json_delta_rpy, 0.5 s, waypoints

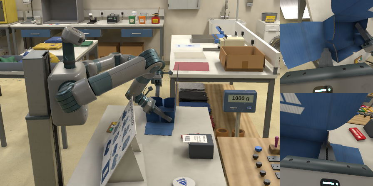R 595 22 828, 80 -17 -58, -20 -98 0, 3. L 557 297 836, -10 -52 -85, -16 -83 53, 0. Base. Camera 308 -1781 1617, 6 94 -33, 100 -7 -2

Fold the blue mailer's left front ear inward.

{"right": {"position": {"x": -0.8, "y": 0.3, "z": -1.1}, "rotation": {"roll": 0.1, "pitch": -0.7, "yaw": 0.7}, "grip": 0.00}, "left": {"position": {"x": -39.0, "y": -58.6, "z": -11.5}, "rotation": {"roll": -0.2, "pitch": -0.3, "yaw": 0.0}}, "base": {"forward": 0.4, "left": 0.4, "turn_left": 0.0}}
